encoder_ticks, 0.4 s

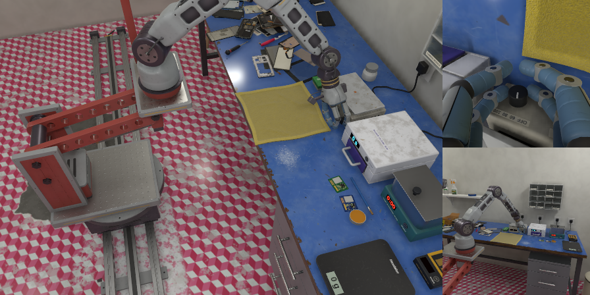R joints 28 44 94 -34 26 -95, 897 -379 786, 19 -38 -91, -6 92 -40, 7, tips 18 -11 147, 18 12 147, -18 21 149, -18 -17 148. Torso joints 302. Base. Camera 288 -1199 1784, 13 63 -77, 97 -24 -3
2365,2544,3112,1660,2342,965,7,18,-11,147,18,12,147,-18,21,149,-18,-17,148,302,0,0,2048

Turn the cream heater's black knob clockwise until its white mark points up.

2376,2548,3093,1760,2358,868,7,18,-12,147,18,11,147,-18,15,147,-18,-11,147,302,0,0,2048
